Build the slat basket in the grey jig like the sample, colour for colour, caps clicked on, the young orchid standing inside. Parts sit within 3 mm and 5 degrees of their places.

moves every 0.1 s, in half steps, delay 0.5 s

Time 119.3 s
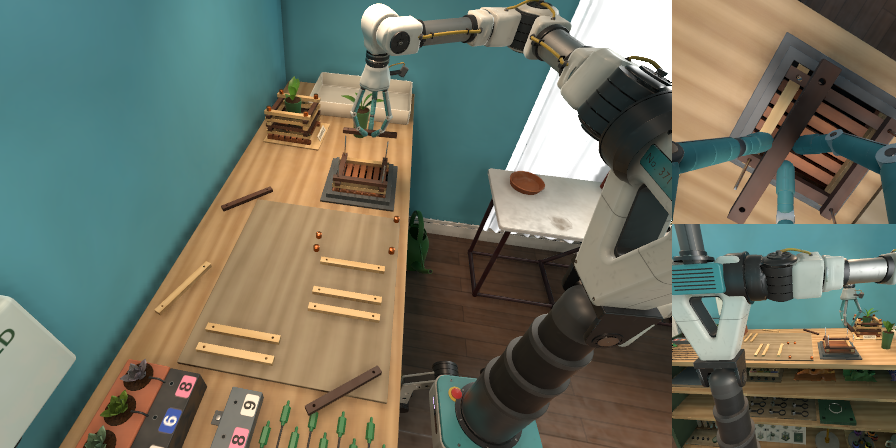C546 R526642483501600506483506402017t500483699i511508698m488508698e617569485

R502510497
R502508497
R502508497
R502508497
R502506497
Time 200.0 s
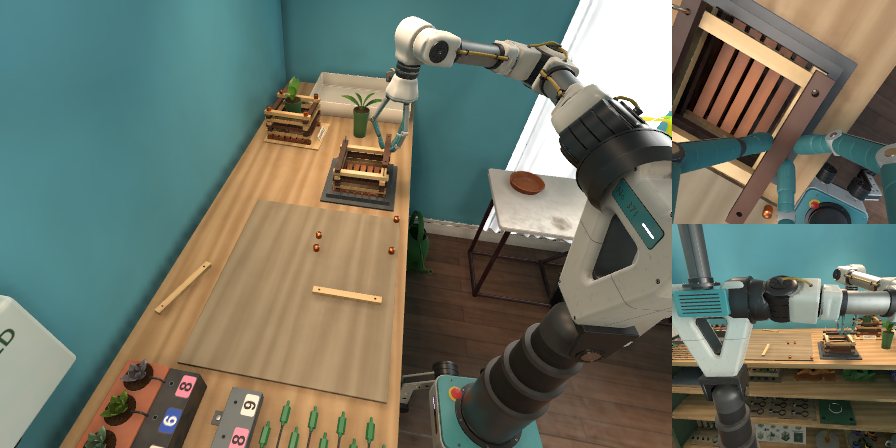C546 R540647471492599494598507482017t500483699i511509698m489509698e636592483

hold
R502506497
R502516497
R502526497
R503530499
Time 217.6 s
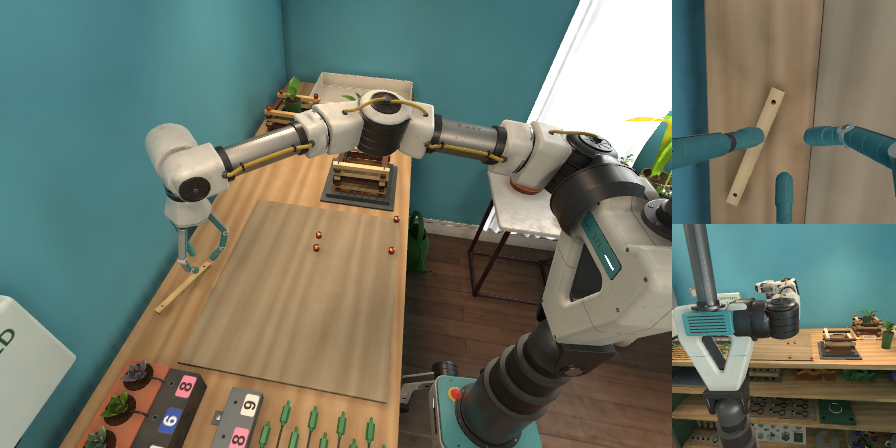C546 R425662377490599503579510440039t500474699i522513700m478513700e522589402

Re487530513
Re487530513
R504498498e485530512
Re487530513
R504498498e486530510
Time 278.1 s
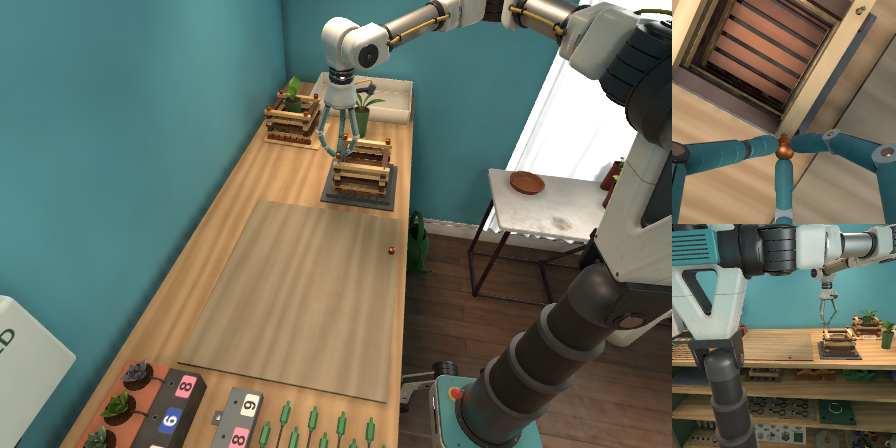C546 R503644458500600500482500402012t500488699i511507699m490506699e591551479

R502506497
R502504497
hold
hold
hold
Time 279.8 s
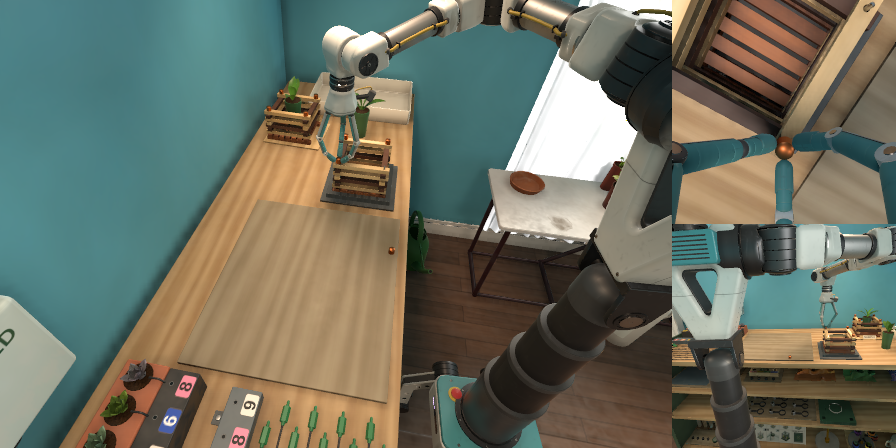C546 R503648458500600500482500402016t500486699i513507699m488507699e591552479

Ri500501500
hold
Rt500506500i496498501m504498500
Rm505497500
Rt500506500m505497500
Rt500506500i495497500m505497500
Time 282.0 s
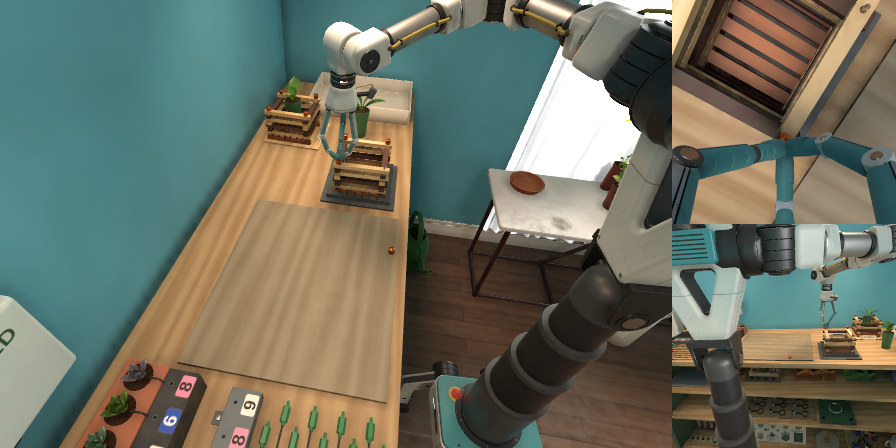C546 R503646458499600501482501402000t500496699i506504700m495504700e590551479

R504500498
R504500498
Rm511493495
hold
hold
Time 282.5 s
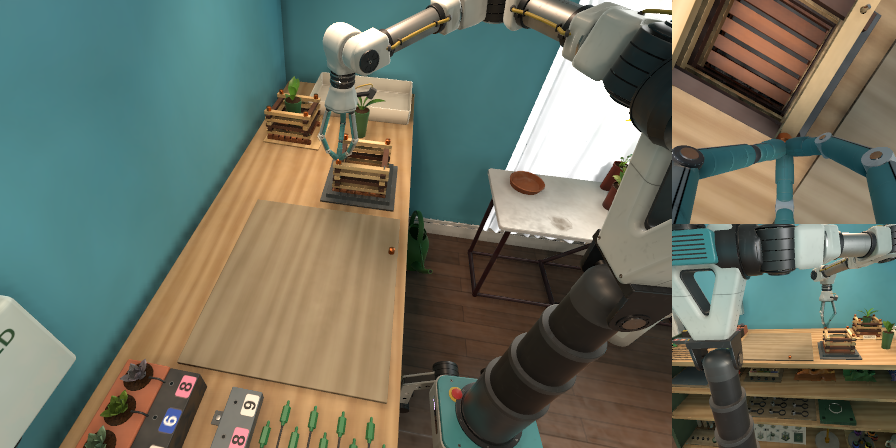C546 R503646458499600501482500402000t500496699i505504700m495504700e590551479

R504498498t500507497i491494496m509494496
Rt500498499i499499498m501499498
R504496498t500488500i508504499m492504499
Rt500486500i511506500m489506500
R502502497
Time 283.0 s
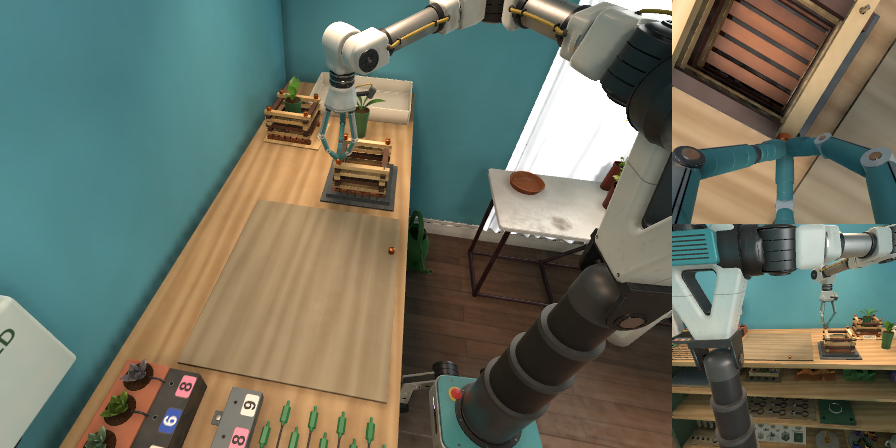C546 R503646458500600500482500402000t500496700i505504700m495504700e590551479

R502508497
R501514498m498501500
R501514498
hold
hold
hold
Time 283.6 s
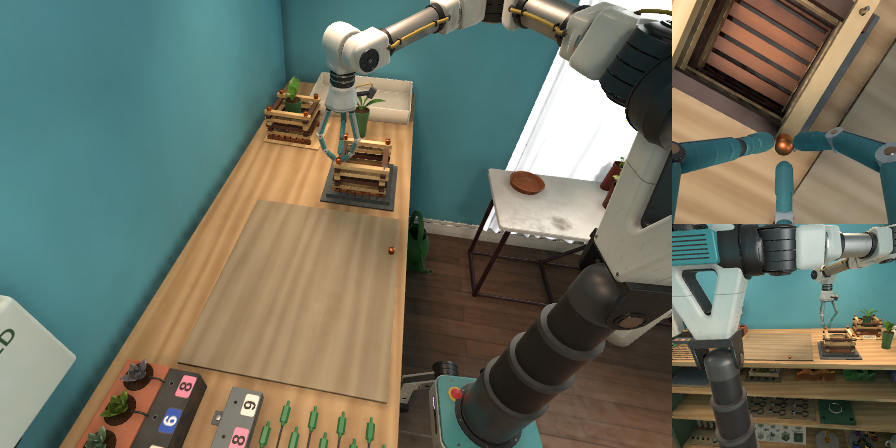C546 R503646458500600500482500402022t500482699i515509700m485509700e591551479

hold
R502500497t500505500i495497500m505497500
hold
Rt500505500i495497500m505497500
Ri498499499m502498499
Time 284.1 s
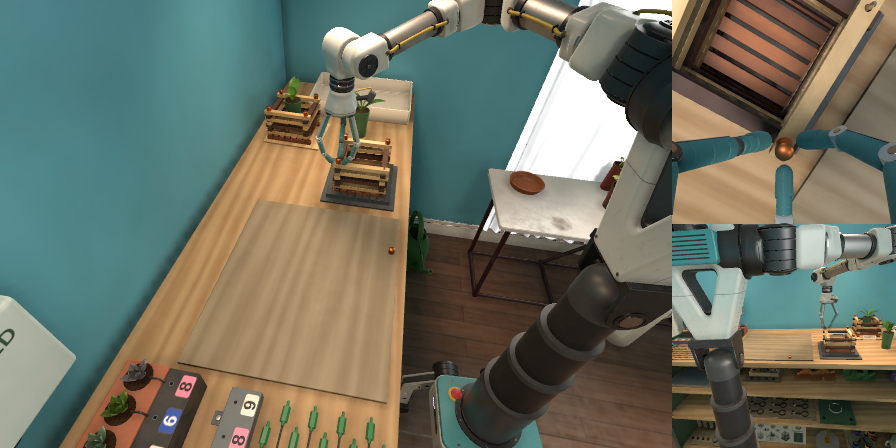C546 R503649458500600500482500402025t500482699i516509700m484510700e590552479

Ri498499499m502499499
hold
R502496497
R504492498
R504490498t500501499
R502488497
R502490497
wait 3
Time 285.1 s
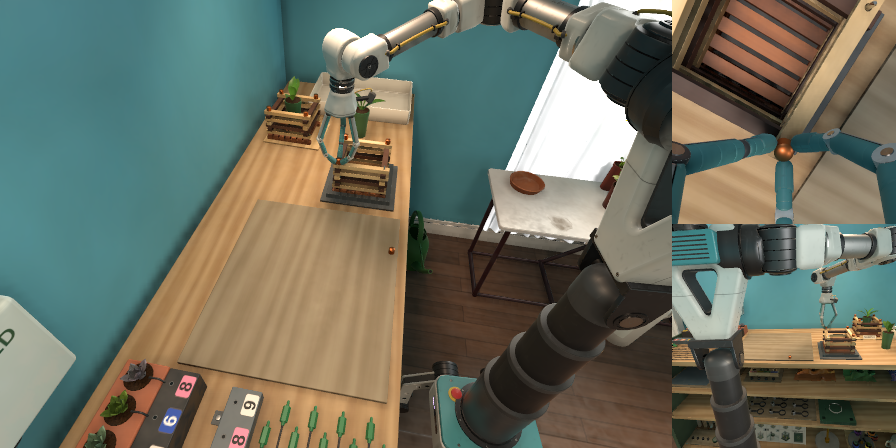C546 R503649458500600500482500402014t500486700i512507699m489507699e590552479

R501494498i499499500m501499500
Ri500499500m501500500
R501492498t500499500i501500500m499500500
R502492497t500498500i501501500m498501500
R502482497t500497500i502502500m497501500
R504468493t500493500i507504500m494504500
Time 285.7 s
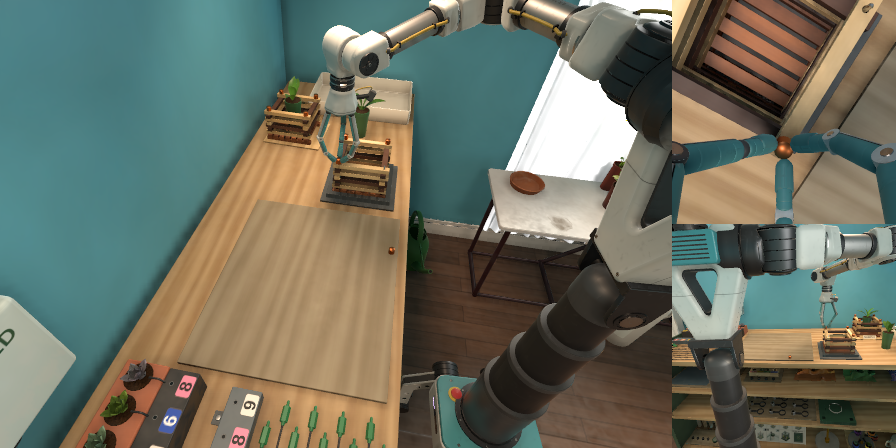C546 R503648458500600500482500402014t500487699i511507699m489507699e590552479

R513452480
R524442461
R545452429
R561470401m499500500e524492507
R571496384
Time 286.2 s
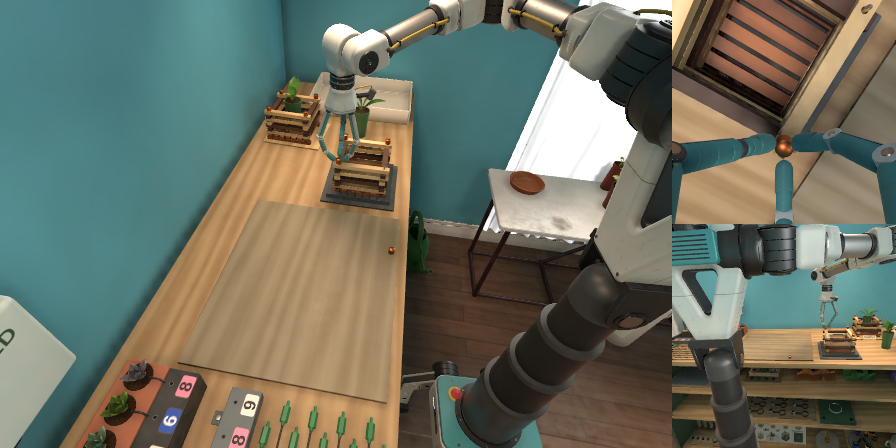C546 R503647458500600500482500402017t500485699i512507699m487508699e591552479

R575514377
R575528377
R573538380
R572548382
R570556385
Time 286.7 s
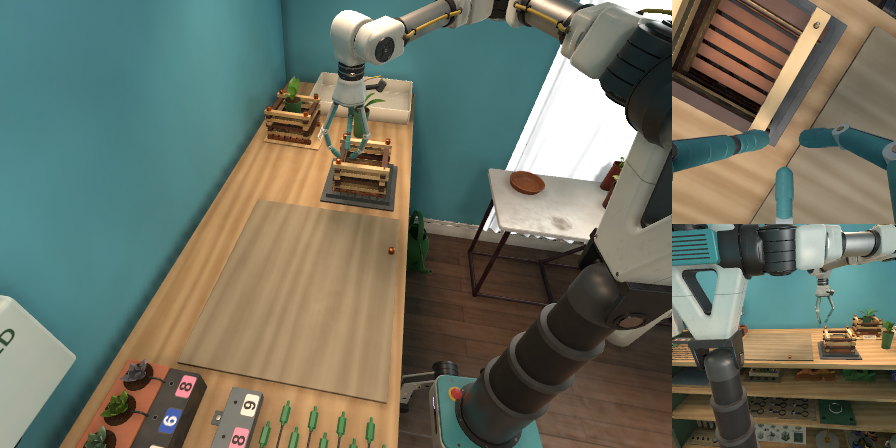C546 R509638449499600500482500402030t500479699i519511699m482511699e595550480

R567566389e460522485
R564572394
R556574410
R545574426
R531564451
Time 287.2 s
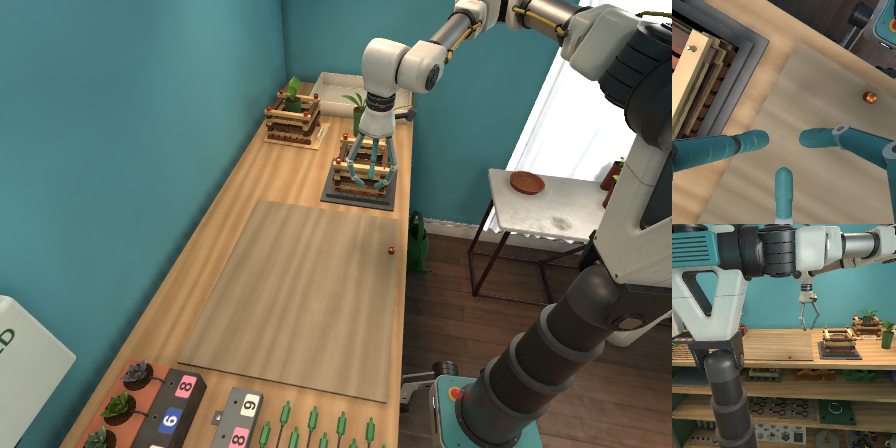C546 R524644424499600501482501402030t500479699i519511699m481511699e593552480

R521556468
R511540483
R506528492
hold
R502504497
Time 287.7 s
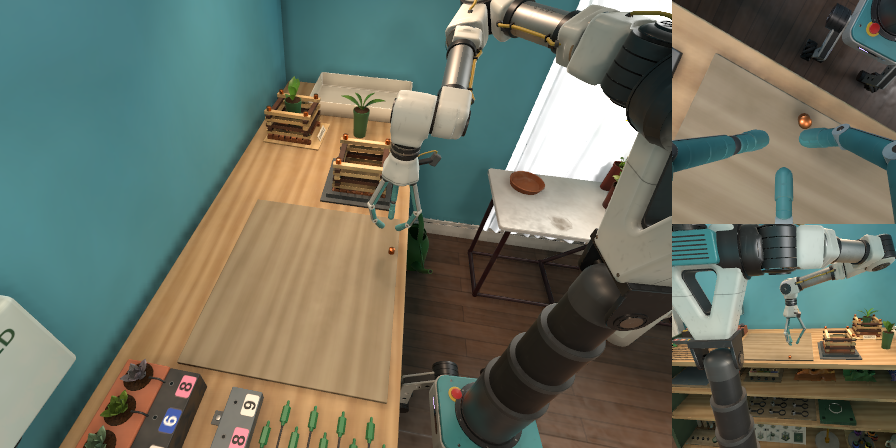C546 R536659403500600501482501402030t500479699i519511699m481511700e582558476

hold
hold
R501510498
R501522498
R501534498e498510499
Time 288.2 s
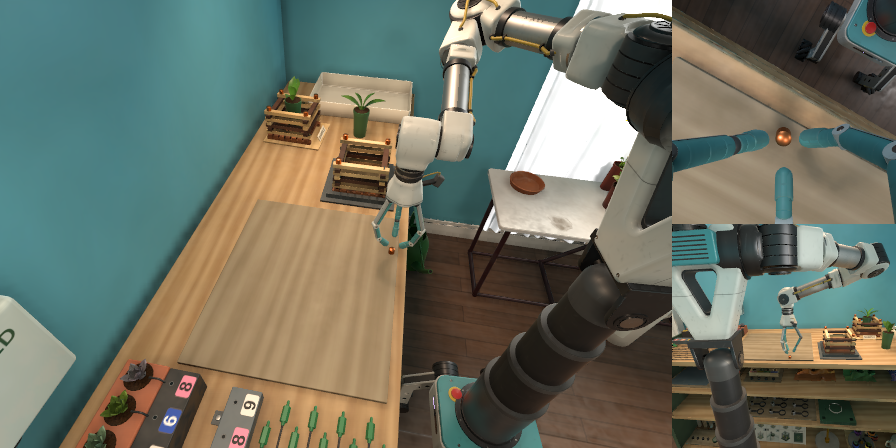C546 R538668399500600500482500402030t500479699i519511699m481511700e579563474

R501534498e498510499
R501528498e502508501
R501518498e505506503
R501510498
hold
hold
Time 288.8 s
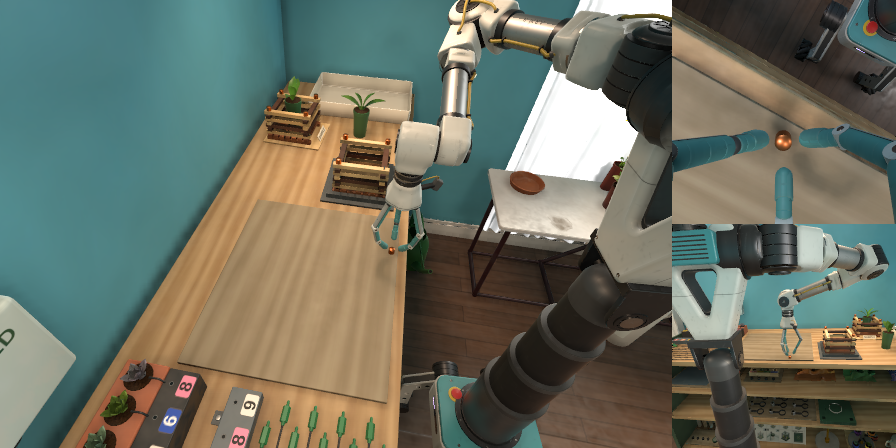C546 R538671399500600500482500402030t500479699i519511699m481511700e578564473

hold
R502500497t500501501i498499500m502499500
Rt500507501i493496500m507496500
Rt500501500i498499500m502499500
R501498498t500506498i492495498m508495498
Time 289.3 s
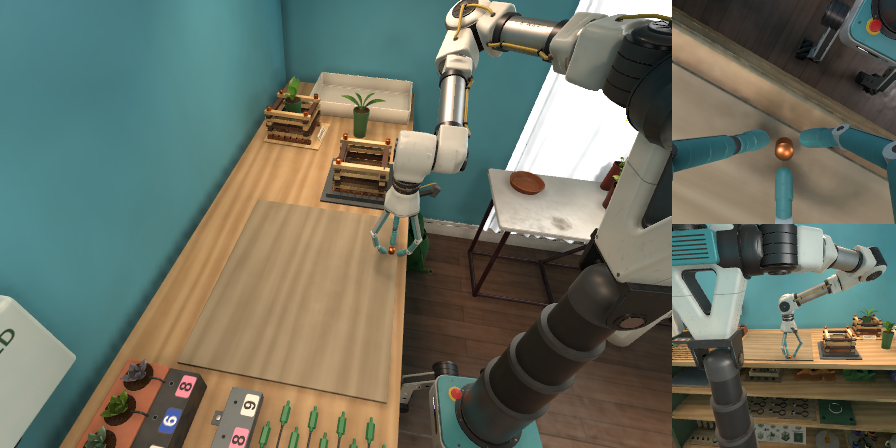C546 R538676399500600500482500402030t500479699i519511699m481511700e577566473

R501490498t500505500i497498500m503498500
R501478498t500504500i497498500m504498500
R502456501t500499500m500500501
R503436507t500502498i494497497m506496497
R500414522t500506498i490495496m510494496
R499398538i491495497m509495496
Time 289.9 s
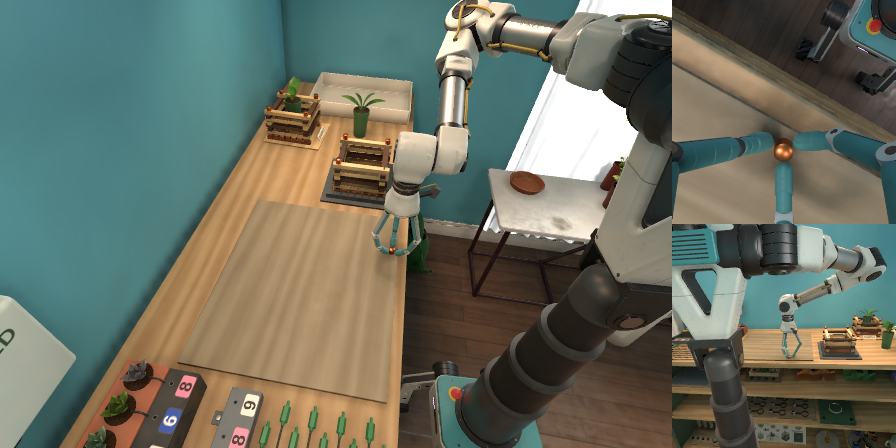C546 R538676399500600500482500402016t500485699i512507699m488507699e577566473

R496394560t500507498m508496497
R495400576
R494410588
R493420596m508495497
R492430605
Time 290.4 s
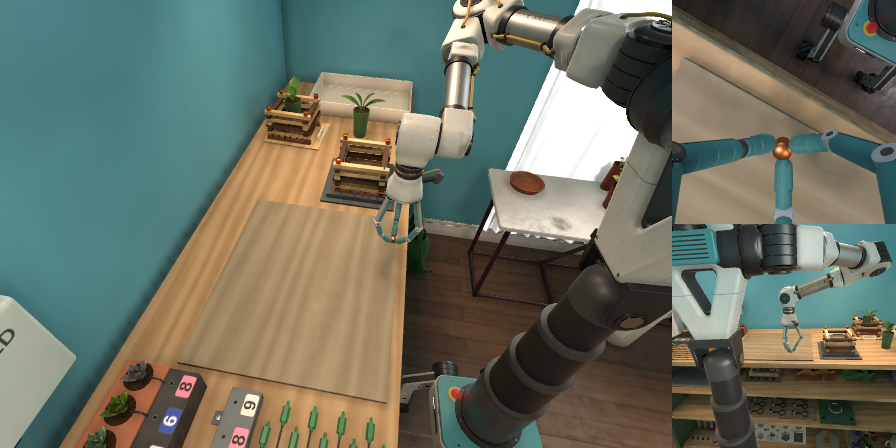C546 R538665401499600500482500402012t500486699i510506698m490506699e580562475

R491440610
R491452617
R491462617
R492478608
R493492594
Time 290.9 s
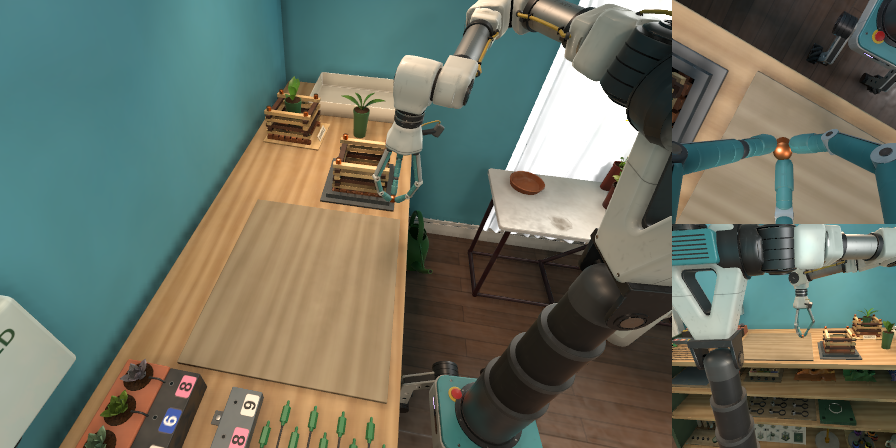C546 R537647417499600500482500402012t500487699i510506699m490506699e598554482

R496504567
R497512544
R500512524
R500510514
hold
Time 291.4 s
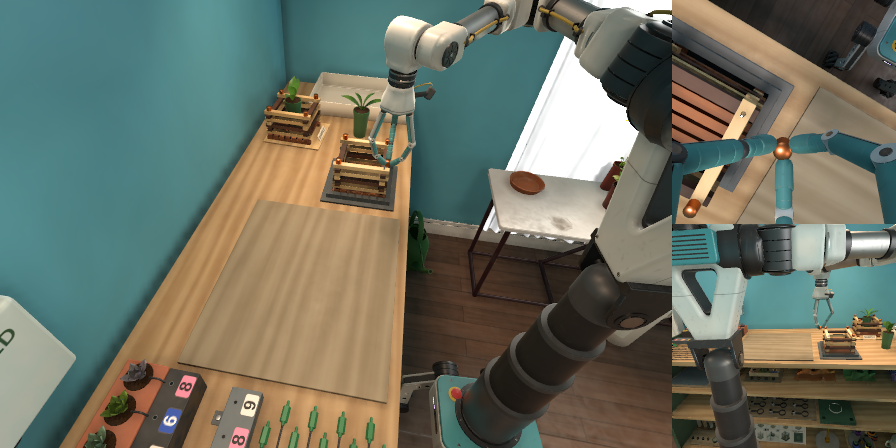C546 R535637443500600499482499402012t500487699i510506699m490506699e615554484

hold
hold
R502498497
hold
hold
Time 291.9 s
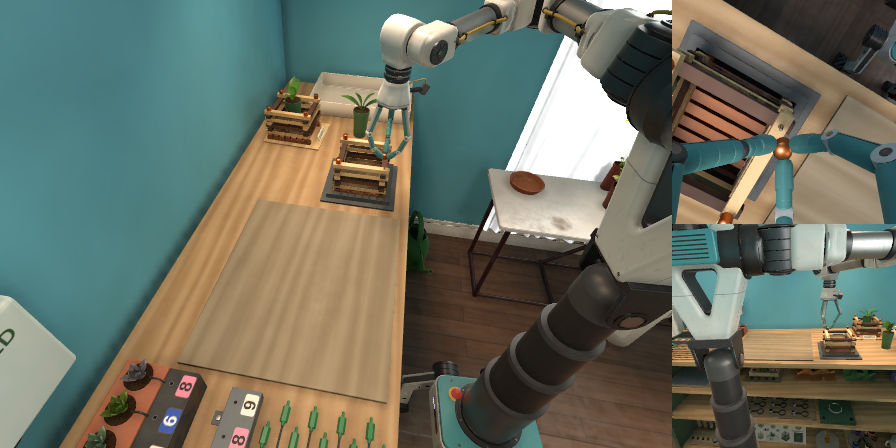C546 R534640452500600500482500402012t500487699i510506699m490506699e619555485

hold
R502496497e504506501
Ri492494497m507495498e507514500
Re507526500
R501494498e507534500
Re507538500
Re507540500
R502498497e507540500
Re504540501
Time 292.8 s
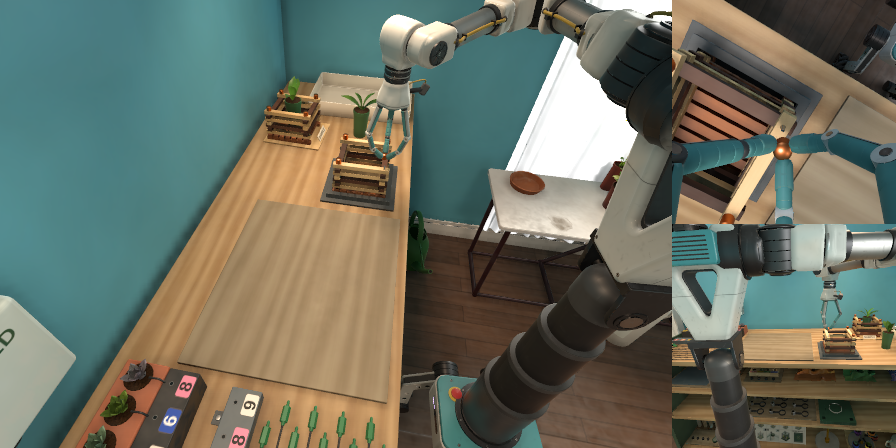C546 R534640452500600500482500402012t500487699i510506699m490506699e619556485

Re504540501
Re504534501
R502498497
hold
hold
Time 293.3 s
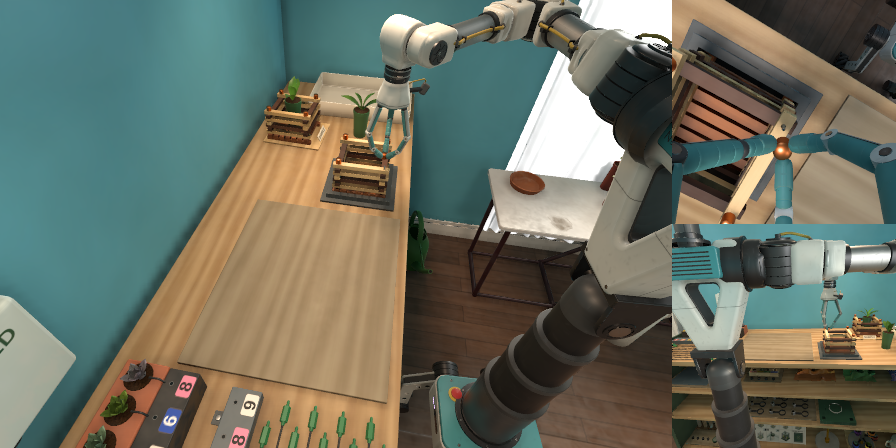C546 R534640452500600500482500402012t500487699i510505699m490506699e620563485

hold
R501500498
R501502498
R501504498
R501506498498500499500
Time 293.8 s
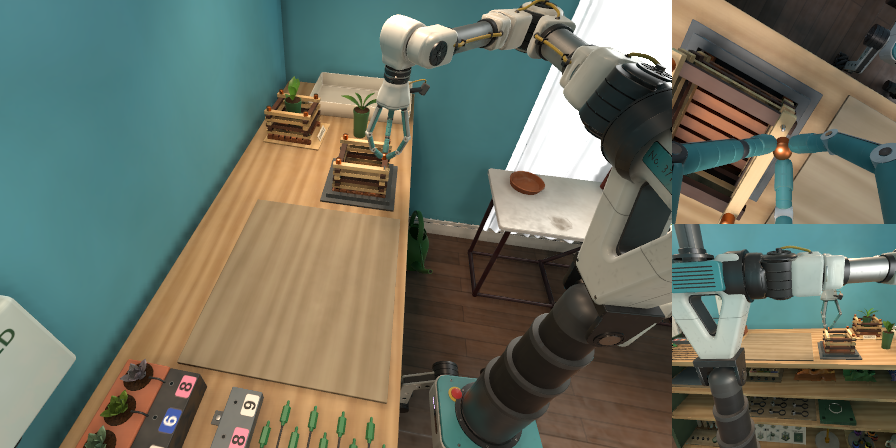C546 R534640452500600500482500402012t500487699i510505699m490506699e620569485

hold
hold
hold
hold
R508510498502500501500
R512520501
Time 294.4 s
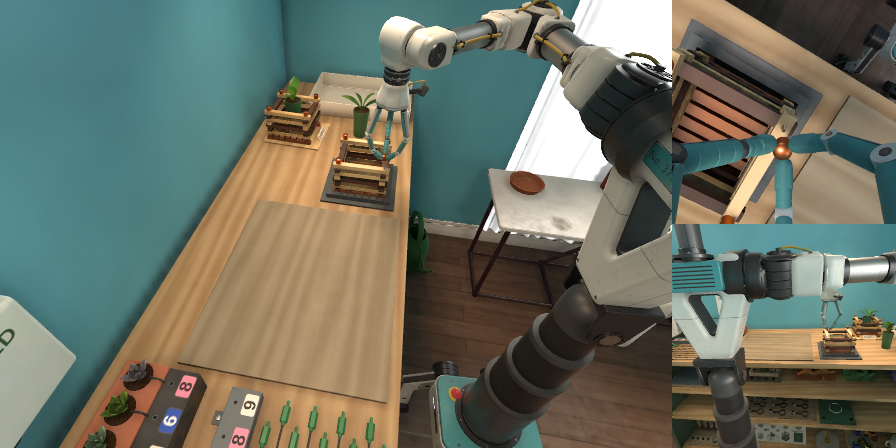C546 R534641452500600500482500402012t500487699i510505699m490506699e620569485

R512524501
R507520497
R502514497
R502512497
R502508497
R502508497
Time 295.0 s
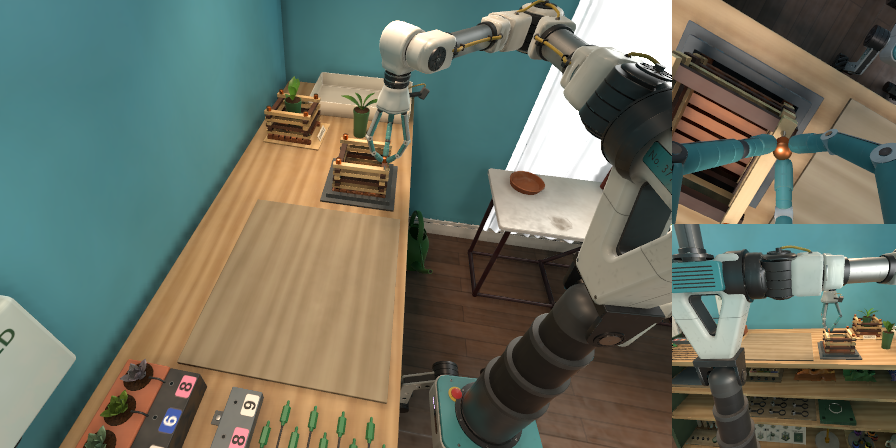C546 R535643452500600500482500402012t500487699i510505699m490506699e621569485

R502508497
R501508498
hold
hold
hold
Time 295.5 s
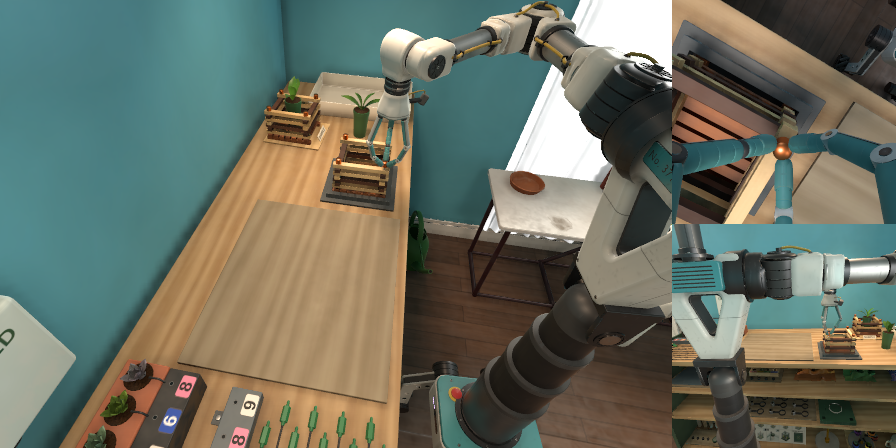C546 R535647453500600500482500402012t500487699i510505699m490506699e621570485

hold
R502500497t500503499i496497499m504497499
Rt500501500i500500501m500500501
Rt500499500i501500500m499500500
Rt500498500i501501500m499501500
R503490499t500498500i502501499m498501499
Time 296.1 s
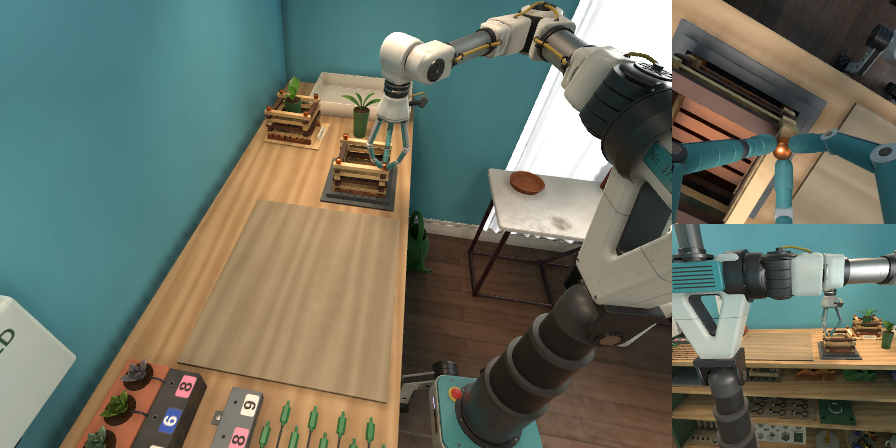C546 R535648453500600500482500402012t500487699i510505699m490506699e621570485

R503482499t500497500i502501500m497502500
R503472499t500498500i503502500m496502500
R504472498i503502500m497502500
R502478497
Rt500499500m499501500
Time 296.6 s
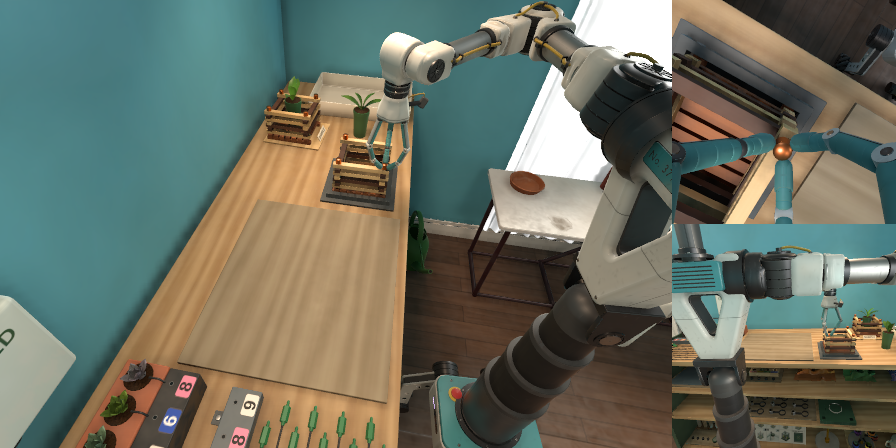C546 R535649453500600500482500402015t500484699i512506699m488507700e621570485

hold
Rt500499501
Ri501501501
hold
Rt500505500i496498500m504498500
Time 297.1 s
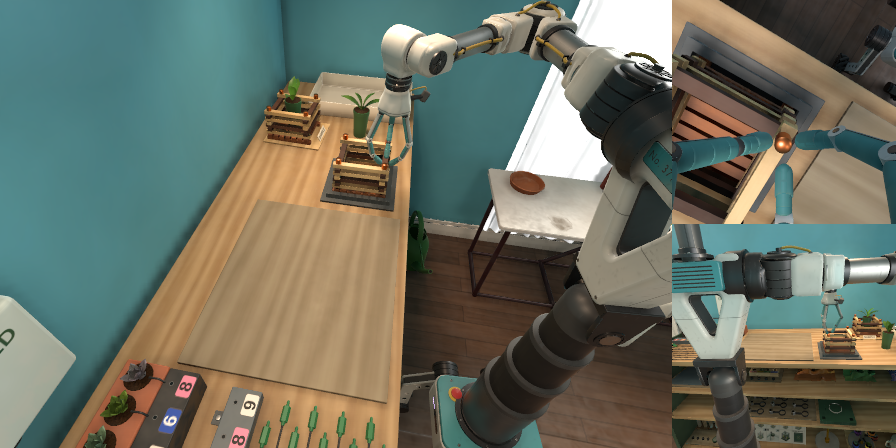C546 R535644453500600500482500402023t500482699i516509699m484509699e622570485

Rt500506500
Rt500506500i495497500m504497500
Rt500505500i496498500m504497500
Rt500506500i496498500m504497500
Rt500506500i496497500m504498500
Rt500506500i496498500m504498500
Rt500505500i496498500m504498500
R501502498i496498500m504498500
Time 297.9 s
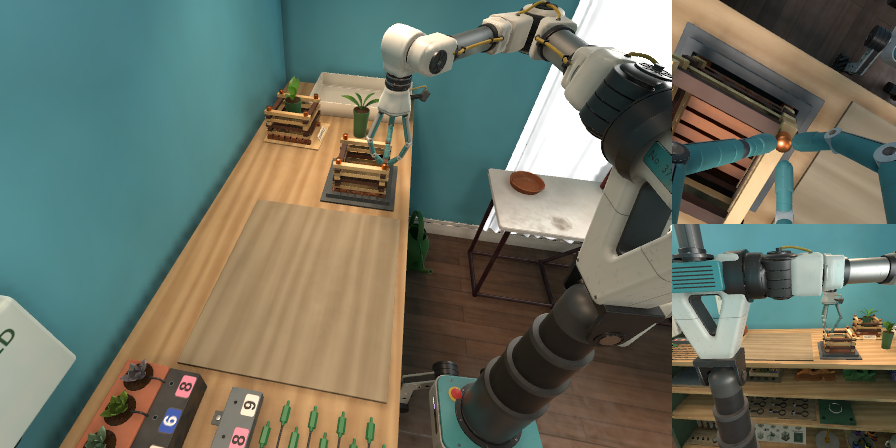C546 R535644453500600500482500402015t500487700i512507699m488507699e621570485

R501510498i495497500m505497500
R501518498t500506497i494496497m506496497
R502524497t500507497i493496497m507496497
R502526497t500511496i490494495m510494495
R502532497
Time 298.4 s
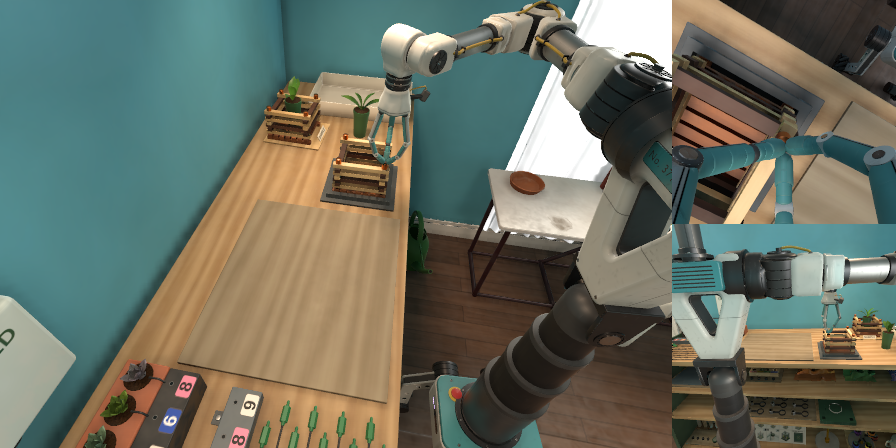C546 R535644453500600500482500402001t500495700i507504700m493504700e621570485

R502534497
hold
R501528498
R501518498
R501510498
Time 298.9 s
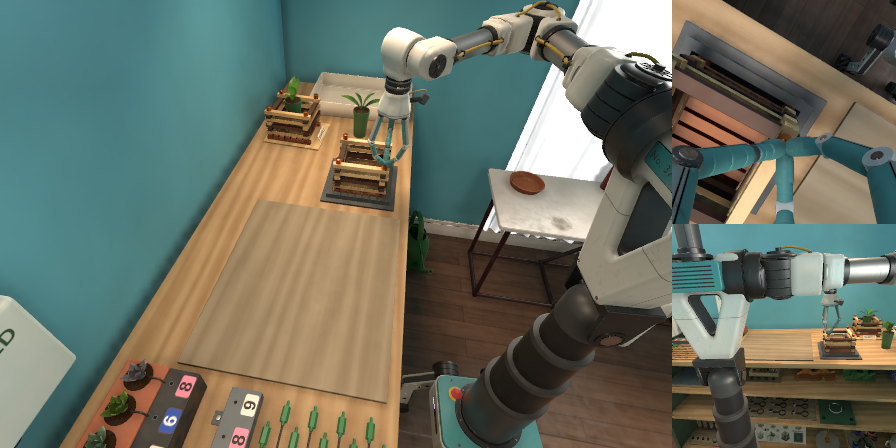C546 R535646453499600500482500402000t500496699i506504700m494504700e621570485

R502502497
R502500497
hold
hold
hold
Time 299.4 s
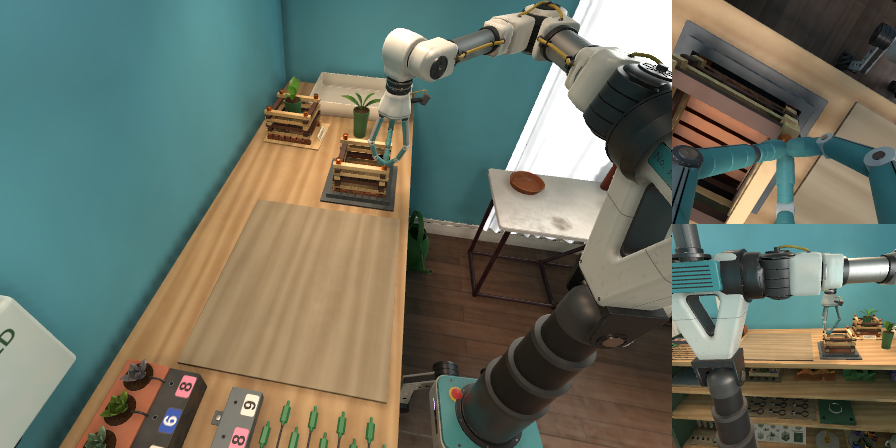C546 R535646453499600501482501402000t500496699i506505699m494505699e622570485

R503498495t500507498i492494497m508494497
Rt500498499i500498499m500498499
R502496497t500488500i508503500m492503500
R502498497t500485500i511505500m489505500
R502502497
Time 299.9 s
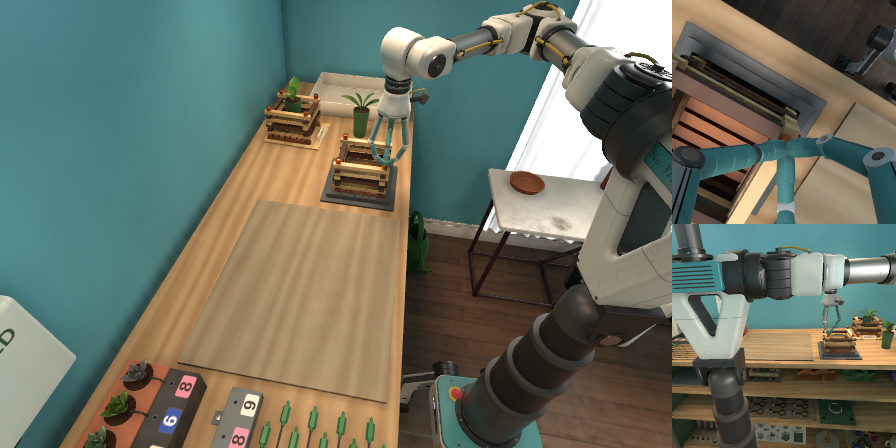C546 R535646453500600500482500402000t500497700i505505699m495505699e621570485

R502508497
R502514497
R502512497
R501508498
hold
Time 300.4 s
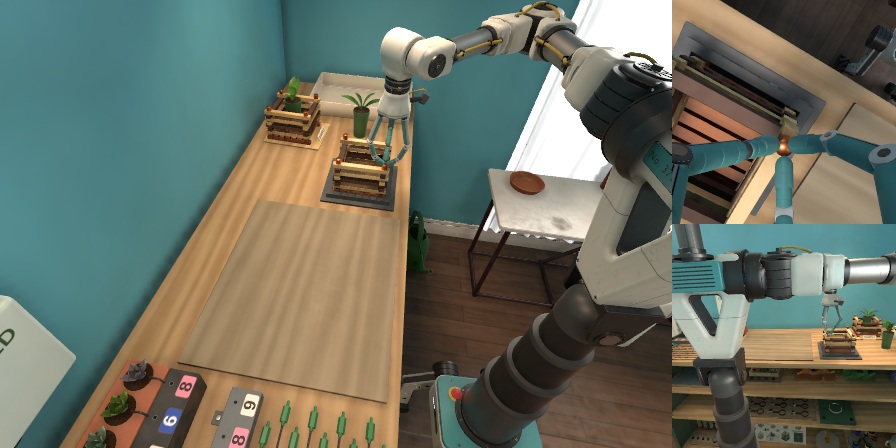C546 R535646453500600500482500402015t500486700i512507699m488507699e621570485

hold
hold
R502500497t500503500i498499500m502499500
Rt500505500i496498500m504498500
Rt500505500
